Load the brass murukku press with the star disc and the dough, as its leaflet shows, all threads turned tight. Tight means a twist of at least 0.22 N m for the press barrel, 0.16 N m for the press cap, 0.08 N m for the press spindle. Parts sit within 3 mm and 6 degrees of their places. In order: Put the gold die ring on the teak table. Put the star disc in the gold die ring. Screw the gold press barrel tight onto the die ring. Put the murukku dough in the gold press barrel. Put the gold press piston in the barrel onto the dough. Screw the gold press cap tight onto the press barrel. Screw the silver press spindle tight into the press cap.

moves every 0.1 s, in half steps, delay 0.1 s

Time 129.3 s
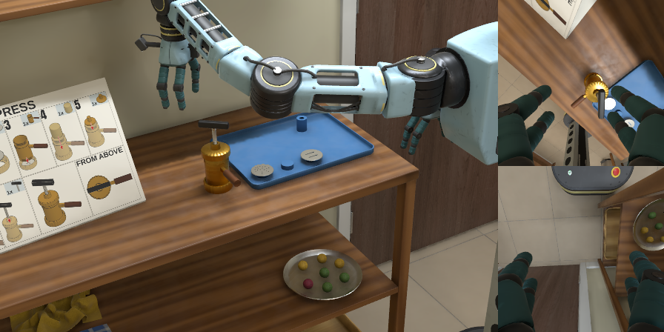C531 R609744678500600500408500461112t519434631i519566631m481566631r481434631e675715649 L454673616499600501529500596070t519543631i519457631m481458631r481543631e505649567

hold
hold
hold
hold
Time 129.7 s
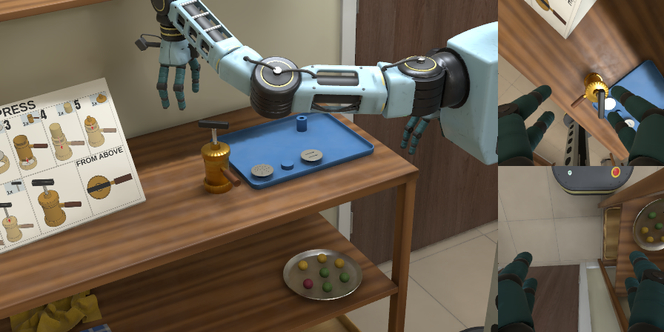C531 R609744678500600500408500461112t519434631i519566631m481566631r481434631e675715649 L454673616499600501529500596070t519543631i519457631m481458631r481543631e505649567

done
